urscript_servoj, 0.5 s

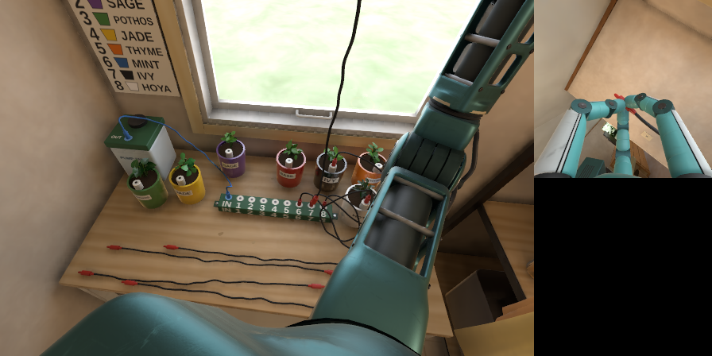R joints -7 79 83 140 -42 156, 414 213 859, -57 75 34, -20 27 -94, 2, tips 0 -5 145, 9 5 150, -11 6 150. Torso joints 635. Base. Head 41 52. Camera 87 50 764, 47 41 -78, 66 -75 0
servoj([-0.1300, 1.3728, 1.4532, 2.4352, -0.7353, 2.7218])
rq_move(251)
set_thumb([0.000, -0.005, 0.145])
set_index([0.009, 0.005, 0.150])
set_middle([-0.011, 0.006, 0.150])
set_torso([0.635])
set_base([0.000, 0.000, 0.0000])
set_head([0.7214, 0.9004])

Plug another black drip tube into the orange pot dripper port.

rq_move(216)
set_thumb([0.000, -0.004, 0.145])
set_index([-0.024, -0.013, 0.118])
set_middle([0.023, -0.014, 0.119])
set_base([0.000, 0.000, 0.0002])
